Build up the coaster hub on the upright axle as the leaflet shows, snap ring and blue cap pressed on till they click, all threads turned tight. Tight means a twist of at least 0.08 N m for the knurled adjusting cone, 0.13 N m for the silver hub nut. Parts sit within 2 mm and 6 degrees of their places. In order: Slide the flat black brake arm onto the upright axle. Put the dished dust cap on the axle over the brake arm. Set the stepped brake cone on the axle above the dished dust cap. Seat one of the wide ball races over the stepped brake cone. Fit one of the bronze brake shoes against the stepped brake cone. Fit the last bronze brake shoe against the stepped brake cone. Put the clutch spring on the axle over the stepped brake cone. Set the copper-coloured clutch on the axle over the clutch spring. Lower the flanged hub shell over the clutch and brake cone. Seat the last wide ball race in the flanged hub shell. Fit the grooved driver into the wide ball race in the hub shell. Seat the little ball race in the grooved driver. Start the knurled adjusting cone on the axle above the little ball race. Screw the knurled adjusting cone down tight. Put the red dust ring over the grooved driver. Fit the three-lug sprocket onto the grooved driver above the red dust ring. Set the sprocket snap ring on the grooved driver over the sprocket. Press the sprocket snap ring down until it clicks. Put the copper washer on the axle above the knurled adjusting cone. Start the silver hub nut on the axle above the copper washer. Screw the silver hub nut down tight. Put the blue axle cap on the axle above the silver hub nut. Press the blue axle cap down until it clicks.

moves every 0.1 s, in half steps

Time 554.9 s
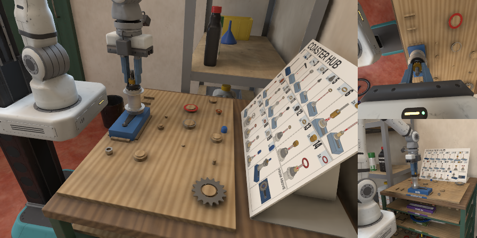C531 R470562397499600501593501464022e395459432

R499500502502606501500
R500500500502606501500
R500500500499604502500
R500500500499588502500
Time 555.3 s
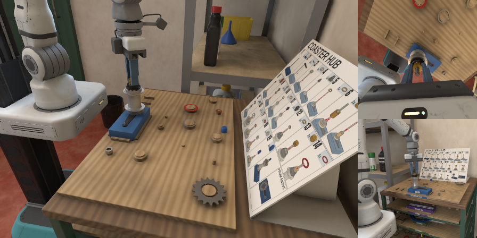C531 R470562397499600501541501409022e396459432

R500500500500548500500
hold
R500500500500502500500
hold
hold
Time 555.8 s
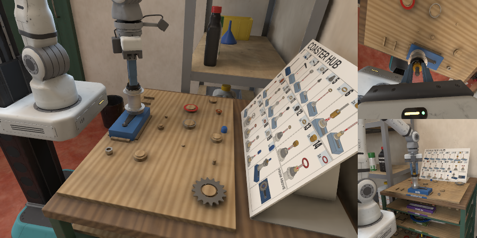C531 R470562397499600501529501404022e396459432

R500500500500532500500
R500500500500556500500
R500500500500542500500
hold
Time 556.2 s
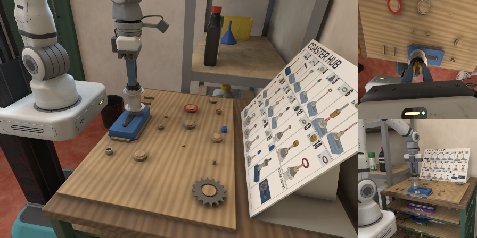C531 R470562397499600501503501400022e396459432

hold
hold
R500500500500500500510
R500500500500500500508
hold
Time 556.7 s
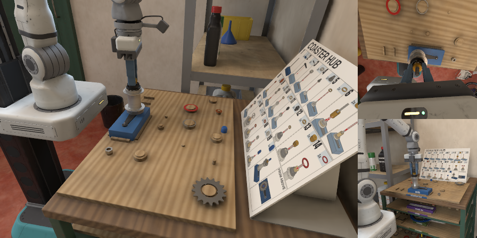C531 R470562397499600501502501400028e396459432

hold
R500494500
R500482500
R507476505500500500535
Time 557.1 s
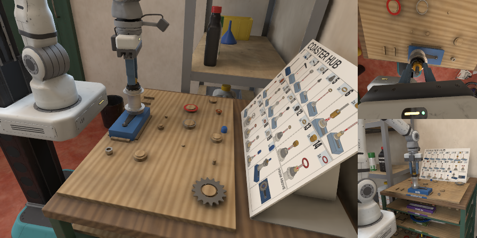C531 R470560397499600501502501400030e395459432

R522476510
R546490518500498500500
R572510526500494500500
R588528535500492500500
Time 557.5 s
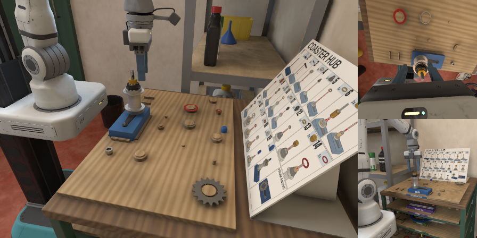C531 R479558400499600501504501400058e401460430

R593540538500492500500
R593548538501490498500
R592554535501490498500
R585558532501492498500
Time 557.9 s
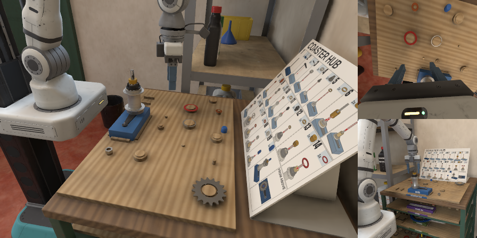C531 R499568409499600501511501401065e420464427

R576560531500492497500
R559558524500494497500
R540554516
R523542509
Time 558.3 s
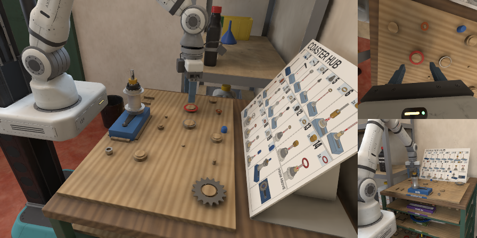C531 R512581414499600501515501401065e435471427

R509528504500500500500
R503516500
R500510500
R500504500
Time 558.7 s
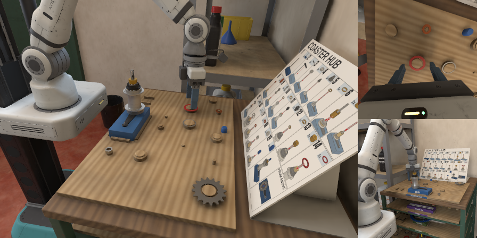C531 R514586415499600501515501401065e439473427

hold
hold
R498500499
hold
R500500500
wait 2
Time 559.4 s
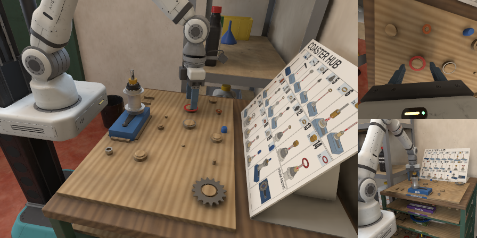C531 R514586415499600501515501401065e439473427

R500506500
R500514500
R500520500
R500520500
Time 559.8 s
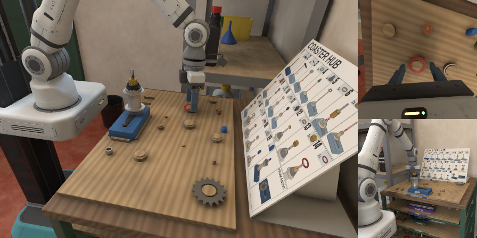C531 R514589415499600501515501401065e440474426

R500516500
R500512500
hold
hold
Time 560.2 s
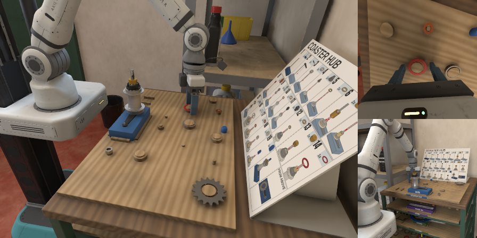C531 R514591415499600501515501401065e442474426

R498500499500498500480
hold
hold
hold
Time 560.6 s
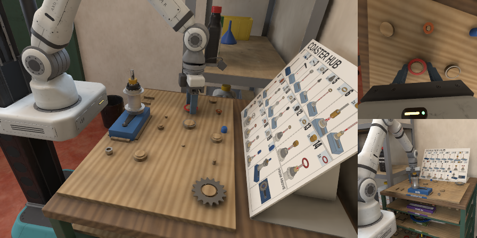C531 R514591415499600501516501401049e442474426

hold
hold
hold
R500500500500500500496
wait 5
R499490502
R497478500
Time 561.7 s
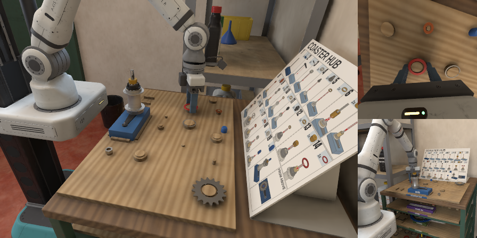C531 R514590415499600501516501401048e441474426

R488462496
R475450490
R455436481
R441426476
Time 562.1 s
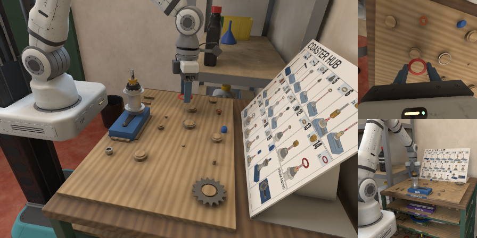C531 R507578412500600501516501401048e432469427

R431422473
R426422470
R423426470
R421428469
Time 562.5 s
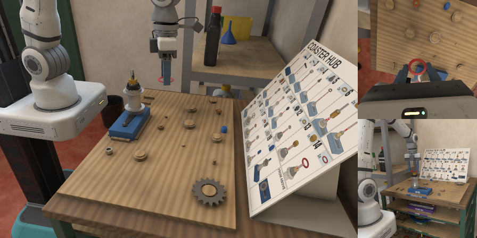C531 R491561405500600501516501401048e412462428

R420434468
R420440468
R427454471
R440474475
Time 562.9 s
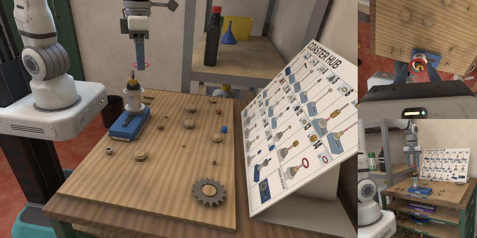C531 R475550399500600501516501401048e395459432

R459504481
R478528490
R491544496
R498548499
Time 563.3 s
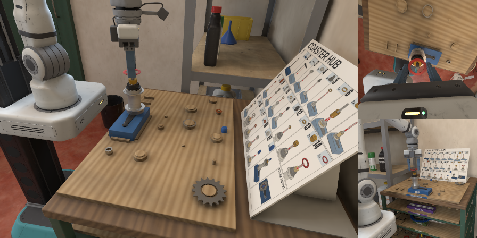C531 R470556397499600501516501401048e393459433

R500538500500502500500
R503524500
R500514500
R500508500
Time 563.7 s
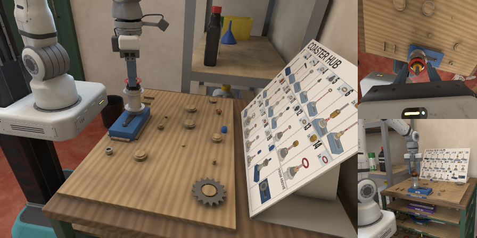C531 R470561397499600501515501401048e395459432

hold
hold
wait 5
R500504500
R500508500
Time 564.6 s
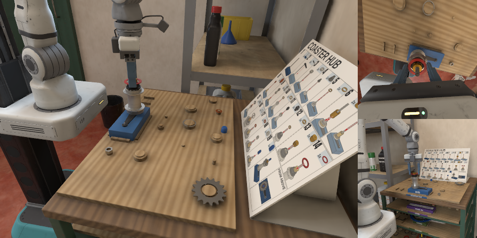C531 R470562397499600501515501401048e396459432

R501510498
R501512498
R500514500
R500514500
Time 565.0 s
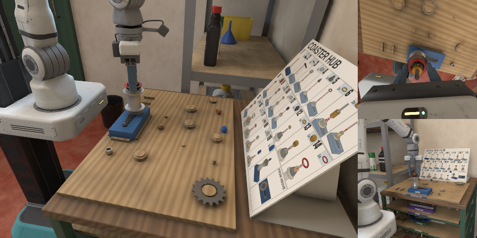C531 R470565397499600501515501401048e397459431

hold
hold
hold
R500500500500500500510
R500500500500500500509
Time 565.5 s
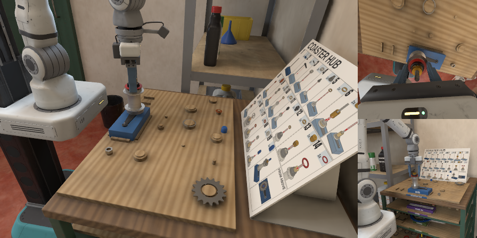C531 R470565397499600501515501401052e398459431

hold
hold
R500494500
R500482500
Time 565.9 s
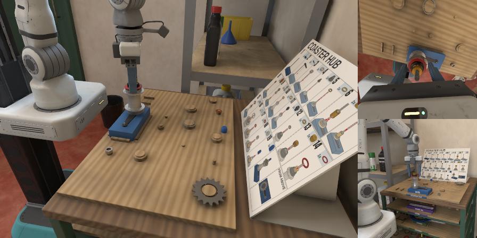C531 R470565396499600501515501401057e397459431

R500462500500500500527
R502438497
R510430482
R525438461500498500500
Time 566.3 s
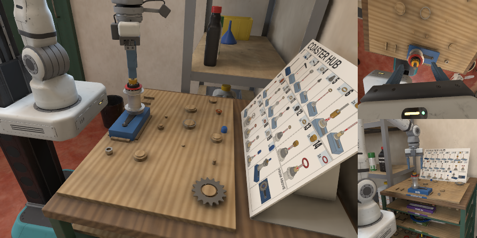C531 R472552394500600501515501401077e394459433

R544460438
R557486423
R560508415500498500500
R561522413
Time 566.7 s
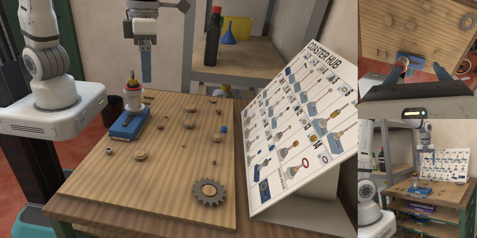C531 R484550377499600501517501401084e406461424

R560530415
R559536416498498499500
R557542418
R557544418498498499500
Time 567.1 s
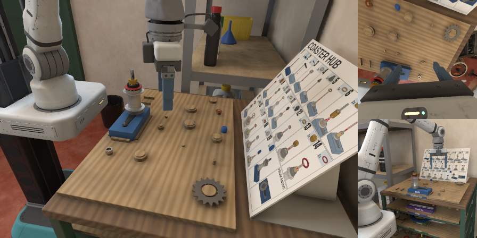C531 R497558359500600501518501402084e423468411

R556548420
R555550421500498500500
R554554423
R554556423498498499500
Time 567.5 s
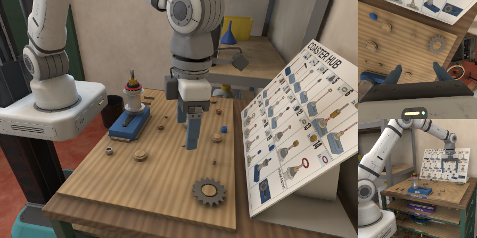C531 R509569342499600502519502402084e437480397

R552556429
R548554436
R539550444
R529544459
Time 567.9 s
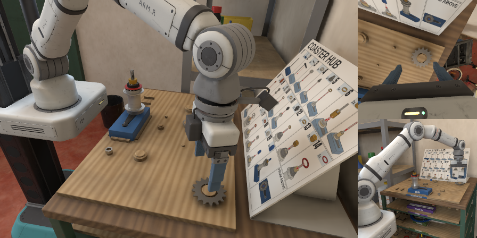C531 R519581328499600501520501402084e448495386

R517534475
R508522489
R502514497
R500508500
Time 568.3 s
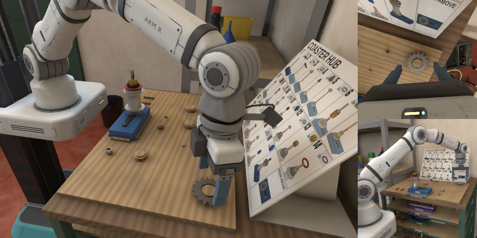C531 R520586326500600501520501402084e451501383

hold
R500502500
hold
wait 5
R500506500
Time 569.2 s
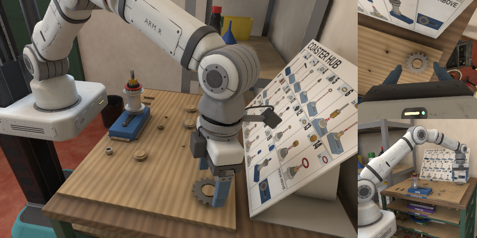C531 R520586326500600501520501402084e451501383

R499514502
R499520502500498500500
R500520500
R500518500
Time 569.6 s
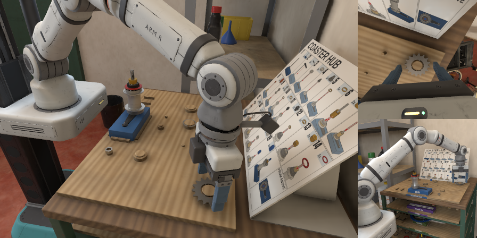C531 R520590326500600501520501402084e452502382

R500514500
hold
hold
R500498500500500500480
hold
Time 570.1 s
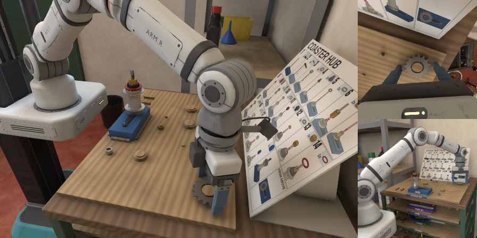C531 R520592326500600501520501402084e452502382

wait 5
R500500500500500500494
hold
hold
hold
hold
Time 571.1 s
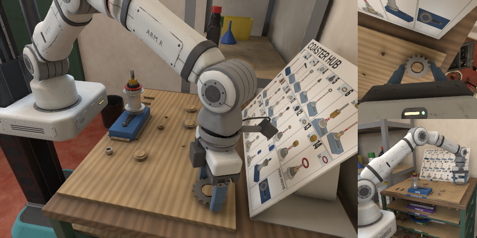C531 R520592326500600501520501402069e452502382

hold
R499490502
R498480503
R492466511
R484454523
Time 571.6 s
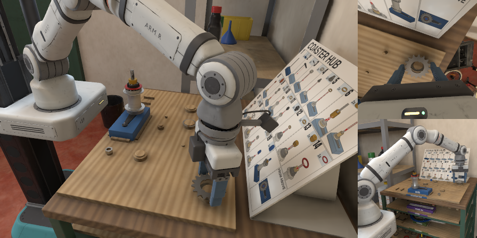C531 R520588327500600501520501402069e451500383

R471442541
R460438557500502500500
R452438569
R447440575502502501500
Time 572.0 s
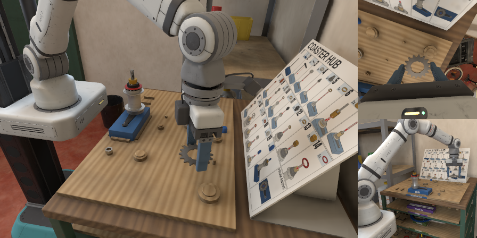C531 R512575339500600500520500402069e442485393

R444444576502502501500
R443448577502502501500
R444452580502502501500
R444454580
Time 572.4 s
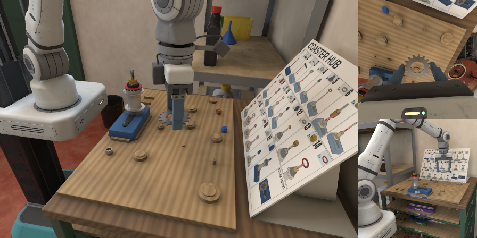C531 R499563355500600501518501402069e428472406

R443456582500502500500
R443458582500504500500
R441460584
R441464584502502501500
